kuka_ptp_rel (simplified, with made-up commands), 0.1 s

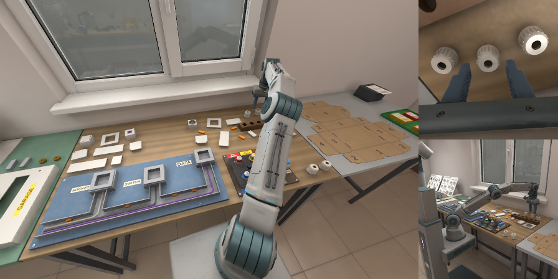R joints 42 54 23 42 -18 82 -8, 637 -389 67, 7 -3 -100, 32 95 0, 45. Torso joints 355. Base. Camera 1 124 550, 68 -22 -70, -31 -95 0

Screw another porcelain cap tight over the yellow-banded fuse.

PTP_REL {A1 0.02, A2 0.10, A3 -0.05, A4 0.38, A5 0.00, A6 -0.47, A7 0.06}
